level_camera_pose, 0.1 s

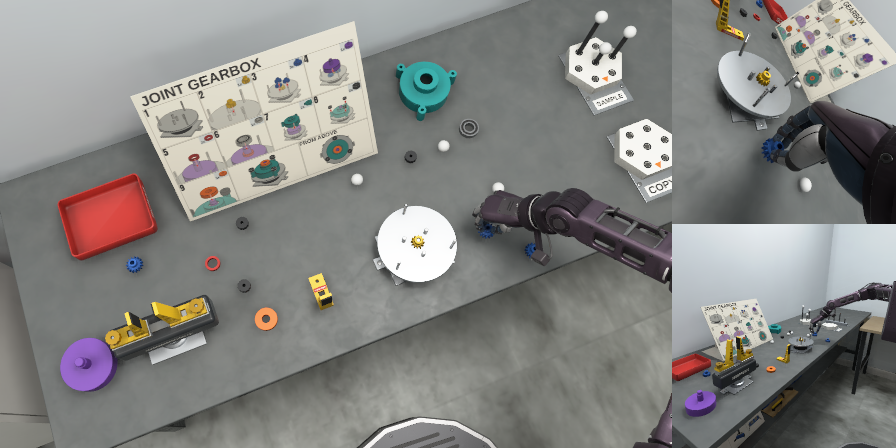R 289 1129 375, 1 100 0, -89 1 46, 8, tips 13 28 104, 20 49 106, 5 49 106, -8 34 50, -18 34 45. Base. Camera 1207, 0 95 32, 100 0 0
R572782344501600500411501546008t500500500i500500500m500500500r500500500l500500500 B500500500

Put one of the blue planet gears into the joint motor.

R571769343501600499405501530000t501512496i498493497m500493497r500501498l500501498
